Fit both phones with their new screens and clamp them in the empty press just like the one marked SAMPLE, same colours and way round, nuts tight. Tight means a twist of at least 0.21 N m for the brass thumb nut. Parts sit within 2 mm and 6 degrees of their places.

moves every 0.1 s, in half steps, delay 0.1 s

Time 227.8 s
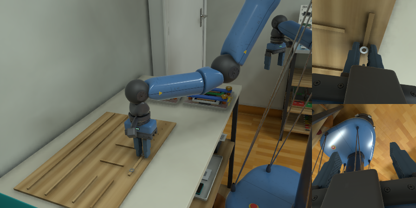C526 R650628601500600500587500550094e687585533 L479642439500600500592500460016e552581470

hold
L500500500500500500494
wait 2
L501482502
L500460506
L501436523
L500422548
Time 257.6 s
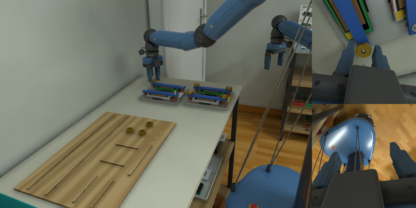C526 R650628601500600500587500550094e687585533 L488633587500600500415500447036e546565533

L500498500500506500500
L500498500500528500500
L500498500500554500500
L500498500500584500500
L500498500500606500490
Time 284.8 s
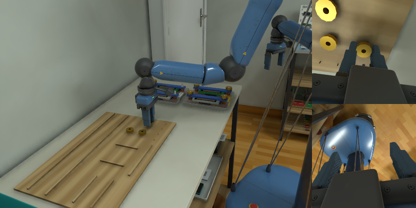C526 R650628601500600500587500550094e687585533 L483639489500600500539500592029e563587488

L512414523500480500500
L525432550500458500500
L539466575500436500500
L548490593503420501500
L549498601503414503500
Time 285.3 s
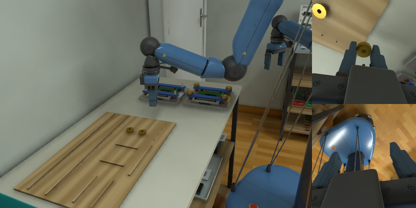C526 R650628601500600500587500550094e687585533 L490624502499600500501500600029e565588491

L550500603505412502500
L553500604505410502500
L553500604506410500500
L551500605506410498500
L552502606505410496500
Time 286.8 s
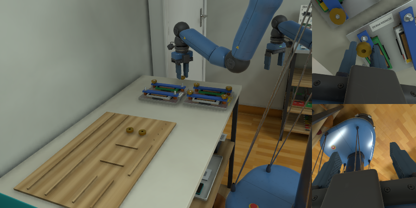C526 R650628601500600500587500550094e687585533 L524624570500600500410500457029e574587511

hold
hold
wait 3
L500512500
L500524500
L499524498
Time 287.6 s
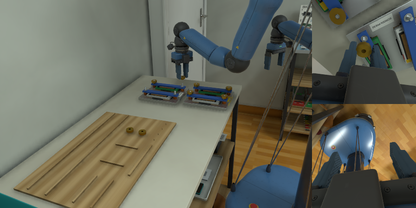C526 R650628601500600500587500550094e687585533 L524625569500600500410500457029e574587511

L499520498
L502516499
L502512499
L500510500
L500510500
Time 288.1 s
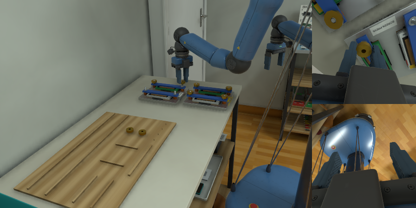C526 R650628601500600500587500550094e687585533 L524631569500600500410500457029e575588510

L500510500
L500508500
hold
hold
L500500500500526500500
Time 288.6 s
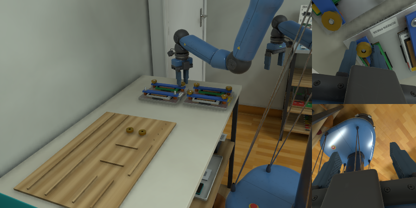C526 R650628601500600500587500550094e687585533 L524633569500600500410500457029e575588510

L500500500500556500500
L502502499500586500500
L502502499500606500500
L502502499500614500500
L502502499500616500500
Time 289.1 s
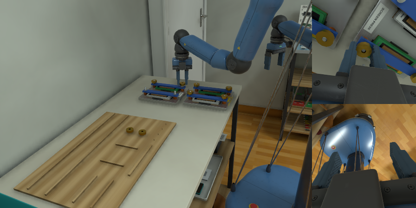C526 R650628601500600500587500550094e687585533 L524633569500600500401500516029e575588510

L502502499500616500500
L502502499500614500500
L502502499500616500500
L501502497500616500500
L501502497500616500500
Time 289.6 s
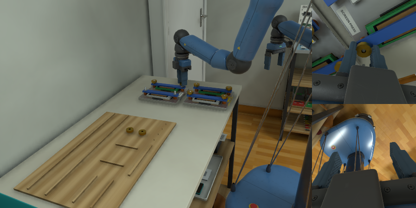C526 R650628601500600500587500550094e687585533 L524633569500600500469500595029e575588510

L501502497500616500500
L501502497500616500500
L501502497500616500500
L499502498500616500500
L499502498500614500500
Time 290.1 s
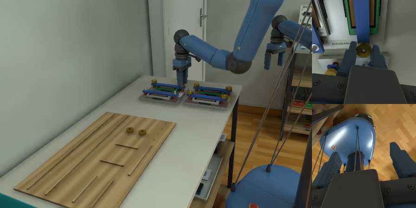C526 R650628601500600500587500550094e687585533 L524633569500600500571500571029e575588510

L499502498500616500500
L499502498500616500500
L499502498500614500500
L500502500500616500500
L500502500501616502500
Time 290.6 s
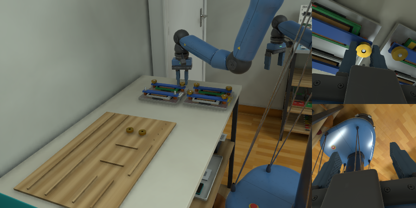C526 R650628601500600500587500550094e687585533 L524633569500600500595500469029e575588510

L500502500501616502500
L499502498501616502500
L500502500501616502500
L500502500501614502500
L500502500501612502500
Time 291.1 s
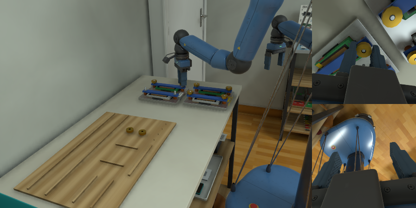C526 R650628601500600500587500550094e687585533 L524633569500600500516500401029e575588510

L500502500500594500500
L500502500500570500510
L500502500500538500507
L500502500500514500500
L500500500
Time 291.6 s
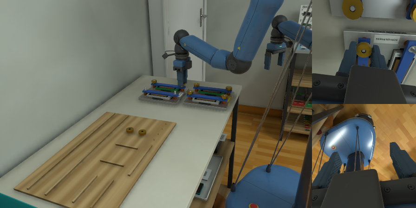C526 R650628601500600500587500550094e687585533 L524633569500600500444500417036e575588510

hold
hold
hold
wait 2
L500500500500472500500
L500500500500442500500
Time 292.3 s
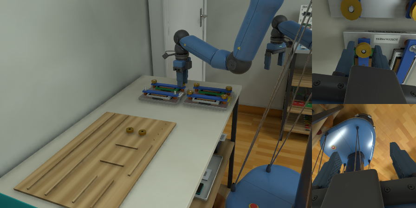C526 R650628601500600500587500550094e687585533 L524633569500600500443500418036e575588510

L500500500500416500500
L500500500500396500500
L500498500500386500500
L500498500500384500500
L500500500500386500500
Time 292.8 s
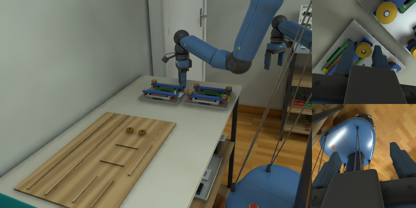C526 R650628601500600500587500550094e687585533 L524633569500600500522500402036e575588510

L500500500500386500500
L500500500500384500500
L500500500500384500500
L500500500502384499500
L499498498502384499500
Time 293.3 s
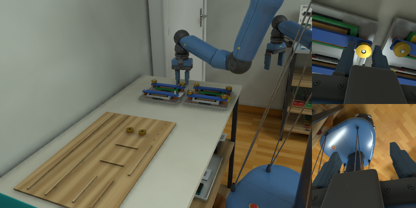C526 R650628601500600500587500550094e687585533 L524633569500600500597500475036e575588510

L501498497500384500500
L502500499499384498500
L500500500500384500500
L498500501500384500500
L500500500502384499500
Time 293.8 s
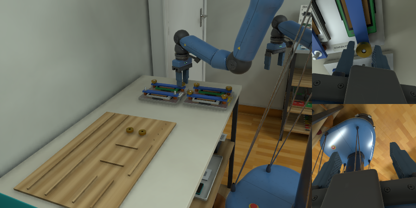C526 R650628601500600500587500550094e687585533 L524633569500600500566500575036e575588510

L500500500502384499500
L500500500500386500500
L500498500500386500500
L500498500500384500500
L500500500500384500500
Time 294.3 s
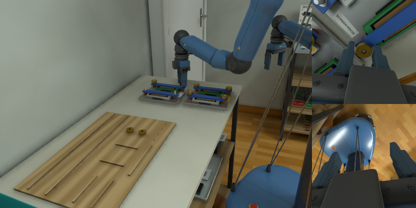C526 R650628601500600500587500550094e687585533 L524633569500600500463500593036e575588510

L500500500502384499500
L502500499502384499500
L502500499500384500500
L500500500500388500500
L500498500500406500500
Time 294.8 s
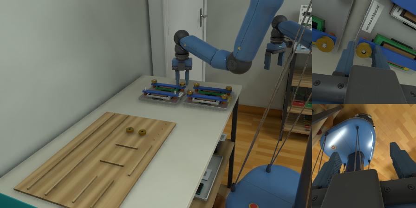C526 R650628601500600500587500550094e687585533 L524633569500600500400500509036e575588509

L500498500500430500485
L500500500500462500500
L500500500500486500500
L500500500500498500500
L500500500500506500500
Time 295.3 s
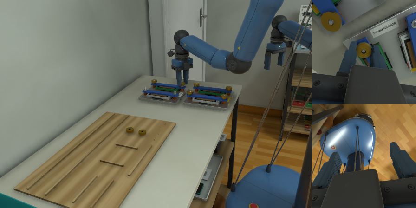C526 R650628601500600500587500550094e687585533 L524633569500600500410500456029e575588510

L500500500500528500500
L500500500500556500490
L500500500500584500500
L500500500500604500500
L500500500500614500500
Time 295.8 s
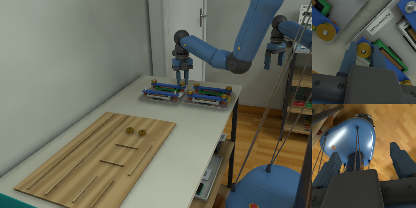C526 R650628601500600500587500550094e687585533 L524633569500600500400500495028e575588510

L500500500500616500500
L500500500500616500500
L500500500500616500500
L502500499500616500500
L502500499500616500500
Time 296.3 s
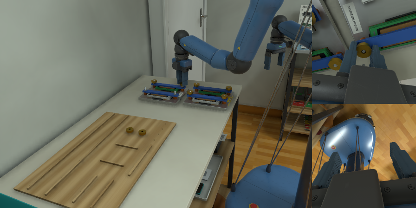C526 R650628601500600500587500550094e687585533 L524633569500600500449500586028e575588510

L502500499500616500500
L502500499500616500500
L502500499500616500500
L502500499501616502500
L502500499501616502500
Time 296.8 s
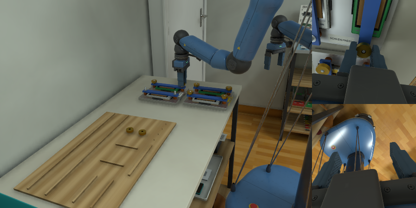C526 R650628601500600500587500550094e687585533 L524633569500600500554500584028e575588510

L501500497498616501500
L501500497498614501500
L501500497498614501500
L501500497498616501500
L499500498501616502500
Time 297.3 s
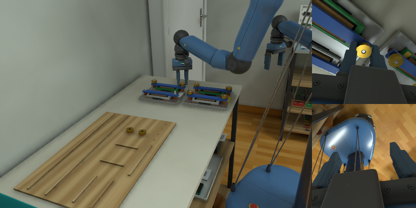C526 R650628601500600500587500550094e687585533 L524633569501600500600500491028e575588510

L499500498501616502500
L499500498501616502500
L499500498501616502500
L499500498501616502500
L499500498501616502500
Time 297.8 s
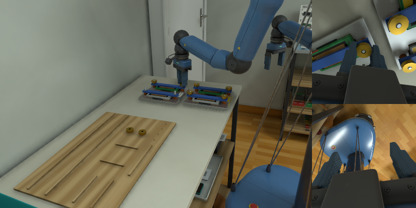C526 R650628601500600500587500550094e687585533 L524633569501600500537500407028e575588510

L499500498500612500500
L500500500500592500500
L500500500500570500510
L500500500500540500508
hold
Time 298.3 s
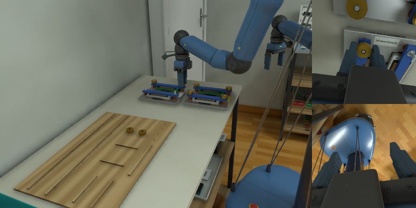C526 R650628601500600500587500550094e687585533 L524633569500600500448500414028e575588510

hold
hold
hold
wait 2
L500500500500474500500
L500500500500442500500
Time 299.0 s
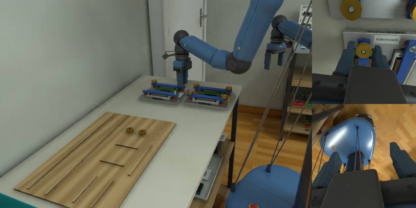C526 R650628601500600500587500550094e687585533 L524633569500600500445500416036e575588510

L500498500500414500500
L500498500500396500500
L500500500500388500500
L500500500500384500500
L499500498500384500500
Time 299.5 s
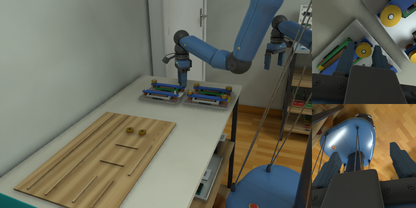C526 R650628601500600500587500550094e687585533 L524633569500600500532500405036e575588510

L500500500500384500500
L500500500500384500500
L500498500500384500500
L500498500500384500500
L500500500500386500500
